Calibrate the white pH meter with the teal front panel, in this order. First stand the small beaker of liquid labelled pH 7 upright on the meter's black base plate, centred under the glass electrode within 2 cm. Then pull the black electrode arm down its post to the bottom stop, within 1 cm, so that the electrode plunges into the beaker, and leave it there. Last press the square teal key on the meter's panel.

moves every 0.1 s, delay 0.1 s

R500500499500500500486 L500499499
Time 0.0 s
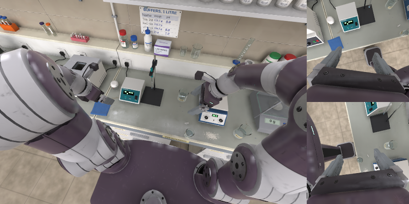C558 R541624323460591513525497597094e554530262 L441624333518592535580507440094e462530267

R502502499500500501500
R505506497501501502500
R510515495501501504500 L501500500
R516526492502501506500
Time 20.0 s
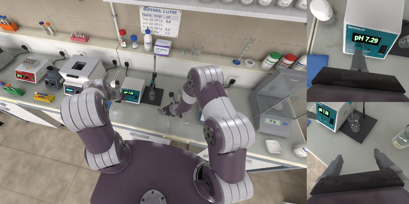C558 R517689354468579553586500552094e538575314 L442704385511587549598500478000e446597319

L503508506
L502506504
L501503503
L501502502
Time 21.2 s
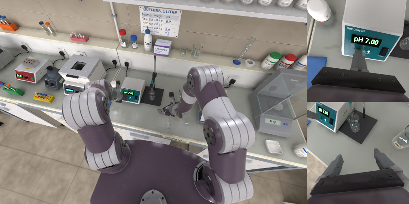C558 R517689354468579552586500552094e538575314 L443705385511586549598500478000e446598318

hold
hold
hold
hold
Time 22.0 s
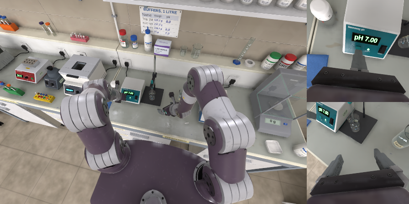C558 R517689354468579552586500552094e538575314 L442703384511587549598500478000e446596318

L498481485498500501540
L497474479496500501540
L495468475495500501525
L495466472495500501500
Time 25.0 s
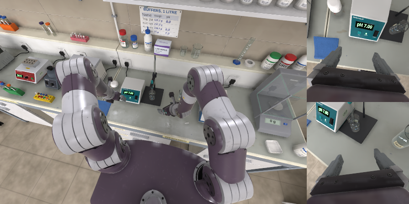C558 R517689354468579552586500552094e538575314 L439680366508592538598500479094e445566310

done
